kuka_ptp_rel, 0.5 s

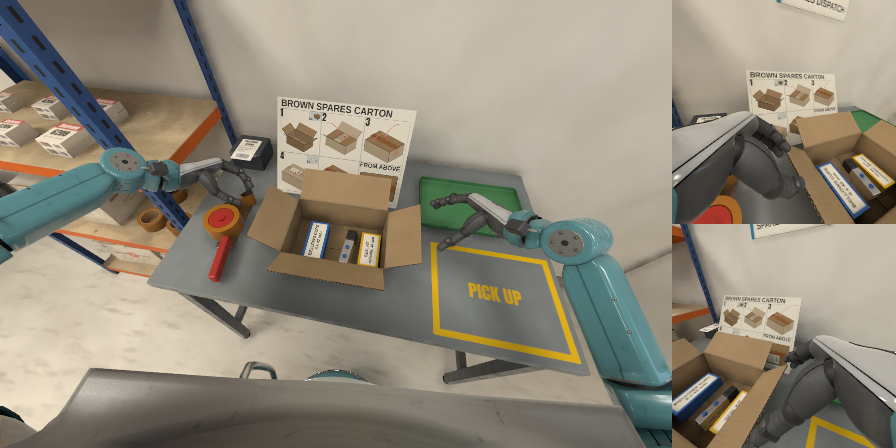R joints 5 33 -1 117 57 -60 33, 457 -207 201, 6 68 -73, 100 -6 3, 96, tips 15 -12 123, 21 104 125, 4 106 126. L joints 52 60 -62 83 122 -39 -4, 521 258 203, -14 -72 -68, -98 19 1, 41, tips 16 -18 124, 21 -73 125, 4 -75 125. Torso joints 377. Base. Head 3 54. Camera 119 4 644, 59 4 -81, 6 -100 0

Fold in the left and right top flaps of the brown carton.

R: PTP_REL {A1 -2.31, A2 -2.62, A3 2.48, A4 0.51, A5 -3.10, A6 1.65, A7 5.47}
L: PTP_REL {A1 -0.45, A2 -0.08, A3 0.39, A4 -0.58, A5 0.86, A6 -0.04, A7 -1.36}
L: GRIP(24.4)
L: SET_thumb({thumb_x -1.0, thumb_y -5.8, thumb_z 0.0})
L: SET_index({index_x 0.0, index_y 8.0, index_z 0.0})
L: SET_middle({middle_x 0.0, middle_y 8.0, middle_z 0.0})
